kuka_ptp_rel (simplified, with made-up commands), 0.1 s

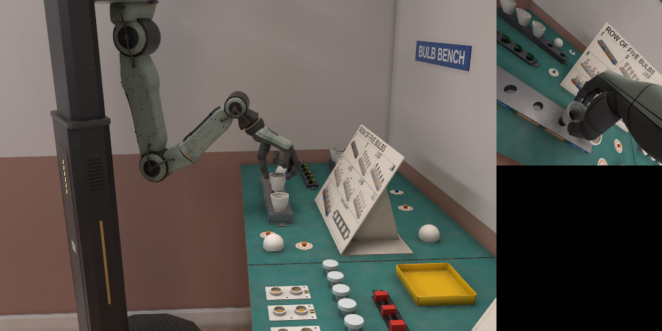R joints 46 0 133 10 -97 -12, 416 -271 123, 0 0 -100, 87 -49 0, 48, tips 19 22 148, 31 90 150, 8 90 150, -14 52 67. Torso joints 640. Base. Camera -460 -1529 593, 50 82 -28, 85 -53 -2

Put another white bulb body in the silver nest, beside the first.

PTP_REL {A1 0.00, A2 -0.36, A3 -0.43, A4 -0.01, A5 0.77, A6 -0.13}
GRIP(34.0)
